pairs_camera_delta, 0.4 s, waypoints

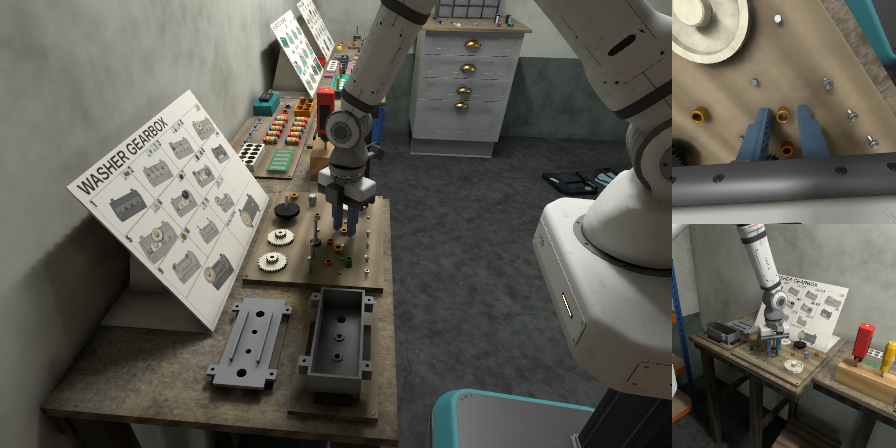R 18 6 866, -2 82 58, 76 39 -52, 26. Base. Camera 517, 1 -82 -57

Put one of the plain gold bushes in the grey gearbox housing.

position x=+0 y=+0 z=+0 grip=-17 | base forward=+0 left=+0 turn_left=+0.0
